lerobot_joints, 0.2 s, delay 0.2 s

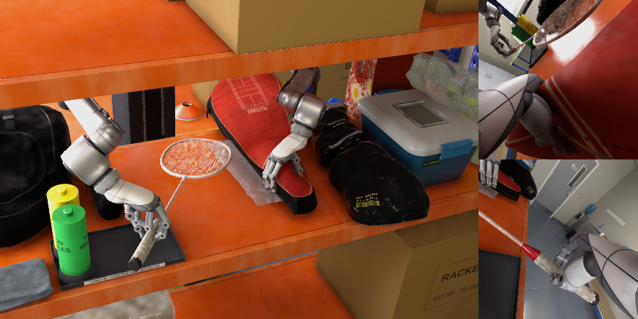R joints 71 73 -67 43 130 -60 -64, 740 -635 140, 22 0 -98, 78 61 17, 19, tips 17 41 134, 25 76 136, 6 75 135, -11 46 60. L joints 74 20 -62 73 88 -59 -45, 710 -110 28, 22 -1 -98, 18 98 3, 93, tips 9 7 133, 24 -102 134, 6 -104 135, -11 -107 131. Torso joints 690. Base. Camera 1613 -1273 1064, -57 61 -55, 70 71 5
{"right_j1.pos": 71.3, "right_j2.pos": 73.5, "right_j3.pos": -66.5, "right_j4.pos": 43.1, "right_j5.pos": 130.4, "right_j6.pos": -60.0, "right_j7.pos": -64.5, "right_grip.pos": 18, "right_thumb_x.pos": 16.9, "right_thumb_y.pos": 40.6, "right_thumb_z.pos": 133.8, "right_index_x.pos": 24.6, "right_index_y.pos": 76.0, "right_index_z.pos": 135.6, "right_middle_x.pos": 6.1, "right_middle_y.pos": 75.4, "right_middle_z.pos": 134.8, "right_ring_x.pos": -10.7, "right_ring_y.pos": 46.4, "right_ring_z.pos": 59.9, "left_j1.pos": 74.3, "left_j2.pos": 20.1, "left_j3.pos": -62.2, "left_j4.pos": 72.6, "left_j5.pos": 87.9, "left_j6.pos": -59.3, "left_j7.pos": -44.8, "left_grip.pos": 90, "left_thumb_x.pos": 9.3, "left_thumb_y.pos": 6.6, "left_thumb_z.pos": 132.7, "left_index_x.pos": 24.4, "left_index_y.pos": -102.0, "left_index_z.pos": 134.4, "left_middle_x.pos": 6.1, "left_middle_y.pos": -103.8, "left_middle_z.pos": 134.8, "left_ring_x.pos": -11.1, "left_ring_y.pos": -107.1, "left_ring_z.pos": 130.9, "t1.pos": 690.4, "forward.pos": 0.0, "left.pos": 0.0, "turn_left.pos": 0.0}

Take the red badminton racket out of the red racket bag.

{"right_j1.pos": 71.5, "right_j2.pos": 73.1, "right_j3.pos": -66.4, "right_j4.pos": 42.5, "right_j5.pos": 130.4, "right_j6.pos": -60.4, "right_j7.pos": -64.5, "right_grip.pos": 4, "right_thumb_x.pos": 23.9, "right_thumb_y.pos": 83.6, "right_thumb_z.pos": 108.2, "right_index_x.pos": 23.0, "right_index_y.pos": 52.0, "right_index_z.pos": 127.6, "right_middle_x.pos": 5.7, "right_middle_y.pos": 54.7, "right_middle_z.pos": 127.1, "right_ring_x.pos": -10.6, "right_ring_y.pos": 45.6, "right_ring_z.pos": 60.6, "left_j1.pos": 73.2, "left_j2.pos": 20.1, "left_j3.pos": -61.6, "left_j4.pos": 72.1, "left_j5.pos": 88.8, "left_j6.pos": -58.7, "left_j7.pos": -46.4, "left_grip.pos": 76, "left_thumb_x.pos": 10.3, "left_thumb_y.pos": -1.8, "left_thumb_z.pos": 133.7, "left_index_x.pos": 24.4, "left_index_y.pos": -98.8, "left_index_z.pos": 135.4, "left_middle_x.pos": 6.2, "left_middle_y.pos": -98.6, "left_middle_z.pos": 135.2, "left_ring_x.pos": -11.0, "left_ring_y.pos": -104.8, "left_ring_z.pos": 131.4, "t1.pos": 689.9, "forward.pos": 0.0, "left.pos": -0.1, "turn_left.pos": 0.0}
